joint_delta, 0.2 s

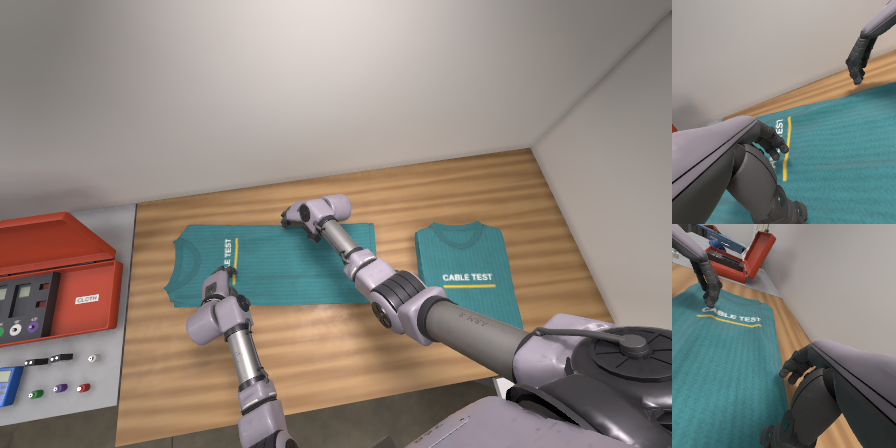R joints 24 -10 50 24 -47 -41, 553 -78 860, -7 15 -99, 84 55 2, 65, tips 15 6 124, 24 87 125, 5 87 125, -14 87 122, -36 87 109. L joints 2 -9 76 2 -40 -2, 484 165 861, 2 -17 -98, -100 2 -3, 65, tips 15 -7 124, 24 -87 125, 5 -87 125, -14 -87 122, -37 -89 109. Torso joints 668. Base. Camera 209 -27 1755, 32 -18 -93, -49 -87 0

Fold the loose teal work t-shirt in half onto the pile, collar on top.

R501500500502500499501t500500500i500500500m500500500r500499501l500500500 L501499499497500501499t500500500i500500500m500500500r500500500l500501500 B508438565
